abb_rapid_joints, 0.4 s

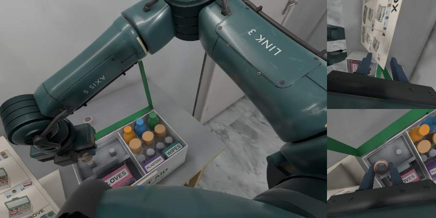R joints 108 -6 -111 100 -89 70 110, 370 91 164, 24 -3 -97, -10 -100 0, 36. L joints 134 59 -121 118 -68 88 -28, 382 262 300, 0 1 -100, 99 17 0, 47. Torso joints 425. Base. Head -22 47. Camera 103 -31 553, 63 -26 -73, -38 -92 0
T_ROB_R: MoveAbsJ [107.9,-6.1,-111.2,99.8,-89.5,69.7,110.3], vmax, fine, tool0;
T_ROB_R: g_MoveTo 35.7;
T_ROB_L: MoveAbsJ [133.9,58.8,-121.3,117.7,-68.1,87.7,-28.0], vmax, fine, tool0;
T_ROB_L: g_MoveTo 47.3;
Set_torso [425.4];
Set_base [0.0,0.0,0.0];
Set_head [-22.5,47.1];

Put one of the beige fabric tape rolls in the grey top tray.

T_ROB_R: MoveAbsJ [105.2,-8.6,-115.3,98.5,-93.6,66.5,113.1], vmax, fine, tool0;
T_ROB_R: g_MoveTo 31.3;
T_ROB_L: MoveAbsJ [133.8,58.9,-121.3,117.8,-68.2,87.6,-27.9], vmax, fine, tool0;
Set_torso [426.7];
Set_base [-0.1,0.2,0.0];
Set_head [-22.4,47.1];
